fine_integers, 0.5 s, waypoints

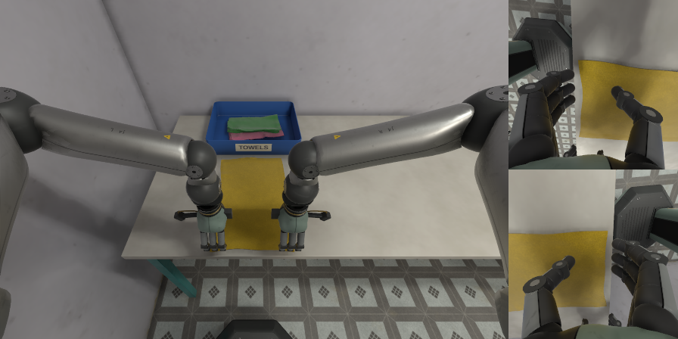R 411 -102 70, -1 1 -100, -100 0 1, 56, tips 0 -38 144, 23 36 147, 0 36 146, -23 36 146. L 412 111 71, -1 0 -100, 100 0 -1, 56, tips 0 38 145, 23 -36 147, 0 -36 147, -23 -36 147. Base. Head 0 48. Camera 134 0 672, 67 0 -75, 0 -100 0
41093,-10234,7041,22255,-22163,-159,5614,0,-3772,14446,2303,3621,14673,0,3612,14637,-2303,3642,14639,41192,11143,7050,-22158,-22174,21,5606,0,3759,14496,2303,-3645,14657,0,-3618,14656,-2303,-3623,14666,0,0,0,-16,8371

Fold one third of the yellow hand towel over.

40324,-9701,1968,22480,-22387,381,5574,0,-3726,14441,2303,3585,14669,0,3509,14634,-2303,3625,14654,41025,10862,2033,-22325,-22498,-555,5542,0,3716,14492,2303,-3550,14653,0,-3582,14652,-2303,-3587,14662,2,-1,1,-16,8375
